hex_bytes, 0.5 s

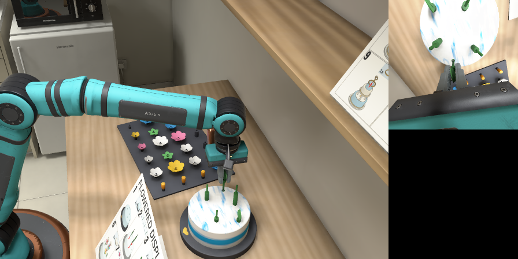R 100 837 855, 0 100 2, -98 0 -20, 11. Camera 982, 1 61 79, 100 -1 0

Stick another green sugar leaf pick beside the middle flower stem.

803802994800800800EB2
